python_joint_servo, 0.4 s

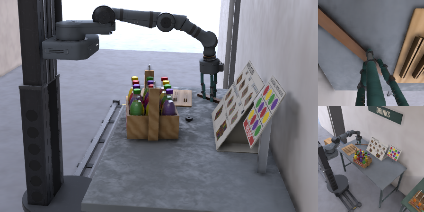R joints -21 10 87 33 -12 64 36, 727 181 10, 8 8 -99, -70 -70 -12, 45. Torso joints 801. Base. Camera 681 -1989 660, -9 95 -31, 99 11 3
arm.servo_j([-0.366, 0.169, 1.517, 0.585, -0.217, 1.110, 0.635])
arm.gripper.move(0.045)
torso.move(0.801)
base.move(0.000, 0.000, 0.000)

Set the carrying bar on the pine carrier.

arm.servo_j([-0.403, 0.216, 1.367, 0.722, -0.222, 1.125, 0.620])
arm.gripper.move(0.035)
